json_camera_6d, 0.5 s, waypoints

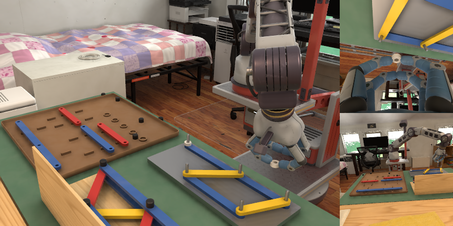R 240 100 749, 24 70 68, -80 -25 54, 14, tips 18 -14 130, 18 16 131, -18 6 130, -18 -6 131. Base. Camera 508, 1 -91 -42
{"arm": {"position": [0.240, 0.100, 0.749], "rotation": [-0.549, 0.671, -0.497, -0.801, -0.255, 0.541], "gripper": 0.014, "thumb": [0.018, -0.014, 0.130], "index": [0.018, 0.016, 0.131], "middle": [-0.018, 0.006, 0.130], "ring": [-0.018, -0.006, 0.131]}, "base": [0.000, 0.000, 0.000]}

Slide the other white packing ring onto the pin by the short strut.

{"arm": {"position": [0.264, 0.142, 0.732], "rotation": [-0.549, 0.671, -0.498, -0.801, -0.252, 0.544], "gripper": 0.000, "thumb": [0.018, -0.011, 0.129], "index": [0.018, 0.010, 0.129], "middle": [-0.018, 0.002, 0.129], "ring": [-0.018, -0.002, 0.128]}, "base": [0.000, 0.000, 0.000]}
